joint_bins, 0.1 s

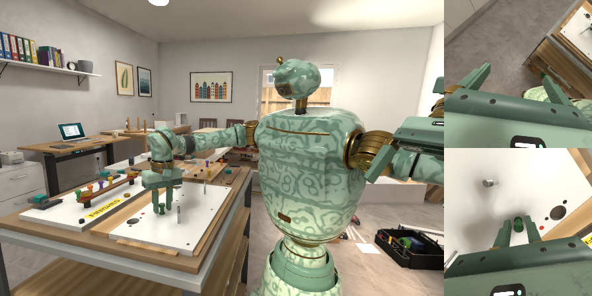R joints 91 28 -69 87 124 -131 14, 572 -151 59, 3 -2 -100, 100 0 3, 30. L joints 149 100 -88 134 146 -115 56, 369 372 254, 54 -22 -81, -38 -92 -1, 110. Torso joints 226. Base. Camera 798 458 376, -58 -79 -20, -81 59 2

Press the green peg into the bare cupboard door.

129 128 128 128 129 128 128 69 128 128 128 128 128 128 128 255 128 128 128 128
